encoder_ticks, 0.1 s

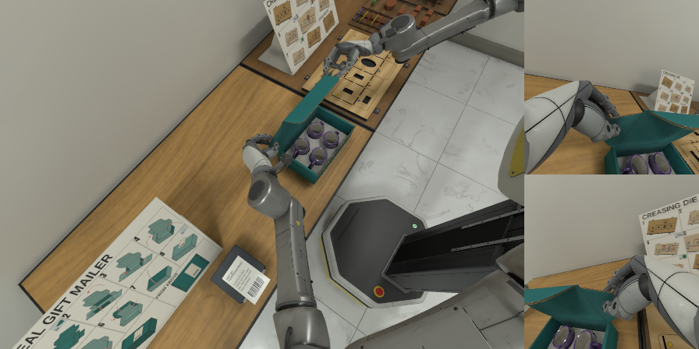R joints 23 59 -62 100 -30 -4 151, 570 -167 918, 6 81 -58, 100 -7 0, 11, tips 16 35 134, 25 63 135, 7 61 136, -11 44 71. L joints 19 57 -57 107 2 -10 116, 570 168 918, 6 -82 -57, -100 -7 0, 9, tips 17 -39 134, 26 -64 135, 6 -65 135, -11 -43 72. Torso joints 834. Base. Camera 332 471 1548, 28 -30 -91, -79 -62 -4
2309,2724,1340,3191,1712,1999,3768,11,16,35,134,25,63,135,7,61,136,-11,44,71,2259,2700,1399,3260,2071,1938,3369,9,17,-39,134,26,-64,135,6,-65,135,-11,-43,72,834,0,0,2048

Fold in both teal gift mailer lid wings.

2309,2723,1338,3192,1711,1996,3767,3,17,39,134,25,58,135,7,55,136,-11,44,71,2259,2698,1399,3259,2071,1937,3368,1,18,-43,134,26,-59,135,6,-60,135,-11,-43,72,834,0,0,2048
